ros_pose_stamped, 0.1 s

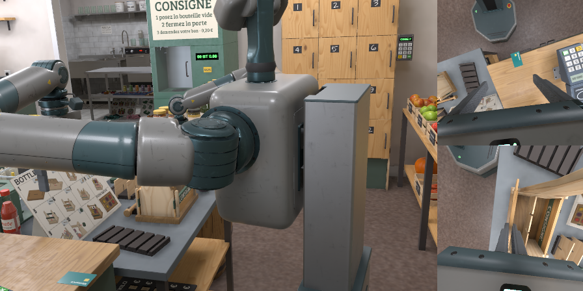R 558 -492 171, -1 0 -100, 98 19 -1, 8. L 544 119 360, 0 0 -100, 0 100 0, 128. Base. Camera -265 891 724, 42 -87 -28, -91 -42 -5
right_pose: {position: {x: 0.5584, y: -0.4916, z: 0.1711}, orientation: {x: -0.636, y: -0.772, z: 0.002, w: 0.003}}
right_gripper: {position: 0.0079}
left_pose: {position: {x: 0.5444, y: 0.1187, z: 0.3598}, orientation: {x: 0.000, y: -1.000, z: -0.001, w: 0.001}}
left_gripper: {position: 0.1280}
base: {forward: 0.0000, left: 0.0000, turn_left: 0.000}

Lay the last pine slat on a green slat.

right_pose: {position: {x: 0.5613, y: -0.4913, z: 0.1644}, orientation: {x: -0.636, y: -0.772, z: 0.001, w: 0.000}}
right_gripper: {position: 0.0000}
left_pose: {position: {x: 0.5443, y: 0.1194, z: 0.3597}, orientation: {x: 0.000, y: -1.000, z: 0.000, w: 0.001}}
base: {forward: 0.0001, left: 0.0001, turn_left: 0.000}
